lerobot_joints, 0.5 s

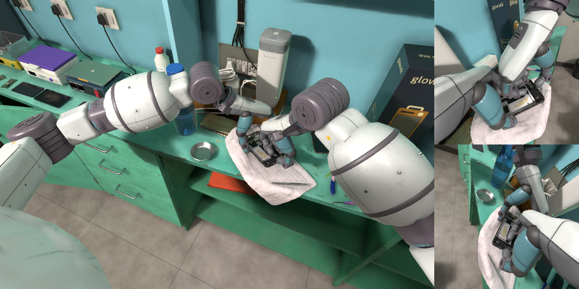R joints 93 43 -51 113 -112 89 -168, 695 -129 76, -16 -16 -97, 68 69 -22, 13, tips 24 35 134, 26 81 135, 9 55 93. L joints 102 33 -67 101 76 -61 23, 744 -67 68, -21 -24 -95, -72 70 -1, 69, tips 21 -14 153, 30 -103 154, 6 -104 154. Torso joints 292. Camera 235 -148 671, 59 25 -77, 34 -94 -5
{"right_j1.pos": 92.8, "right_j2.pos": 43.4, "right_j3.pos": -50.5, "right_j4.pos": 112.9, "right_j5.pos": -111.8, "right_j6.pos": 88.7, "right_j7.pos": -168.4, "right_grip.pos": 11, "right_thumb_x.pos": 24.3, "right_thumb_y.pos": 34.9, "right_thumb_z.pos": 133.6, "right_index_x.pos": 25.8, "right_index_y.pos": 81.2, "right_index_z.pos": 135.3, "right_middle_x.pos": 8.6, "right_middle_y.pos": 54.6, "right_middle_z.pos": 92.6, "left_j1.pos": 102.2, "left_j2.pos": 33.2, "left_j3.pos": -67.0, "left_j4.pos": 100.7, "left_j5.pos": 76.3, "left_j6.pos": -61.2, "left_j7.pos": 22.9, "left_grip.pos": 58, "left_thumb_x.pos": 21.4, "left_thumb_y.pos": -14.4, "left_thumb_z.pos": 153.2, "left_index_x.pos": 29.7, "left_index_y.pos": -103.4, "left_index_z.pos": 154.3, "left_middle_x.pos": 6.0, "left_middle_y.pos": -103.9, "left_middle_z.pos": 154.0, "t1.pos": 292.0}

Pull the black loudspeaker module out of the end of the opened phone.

{"right_j1.pos": 93.0, "right_j2.pos": 43.2, "right_j3.pos": -51.0, "right_j4.pos": 112.6, "right_j5.pos": -111.9, "right_j6.pos": 89.2, "right_j7.pos": -168.7, "right_grip.pos": 7, "right_thumb_x.pos": 24.3, "right_thumb_y.pos": 35.9, "right_thumb_z.pos": 133.6, "right_index_x.pos": 27.1, "right_index_y.pos": 74.1, "right_index_z.pos": 135.2, "right_middle_x.pos": 8.7, "right_middle_y.pos": 54.6, "right_middle_z.pos": 92.7, "left_j1.pos": 102.2, "left_j2.pos": 33.2, "left_j3.pos": -67.0, "left_j4.pos": 100.7, "left_j5.pos": 76.3, "left_j6.pos": -61.2, "left_j7.pos": 22.9, "left_grip.pos": 46, "left_thumb_x.pos": 24.7, "left_thumb_y.pos": -54.3, "left_thumb_z.pos": 145.3, "left_index_x.pos": 29.8, "left_index_y.pos": -77.5, "left_index_z.pos": 150.6, "left_middle_x.pos": 6.4, "left_middle_y.pos": -89.2, "left_middle_z.pos": 151.2, "t1.pos": 292.0}
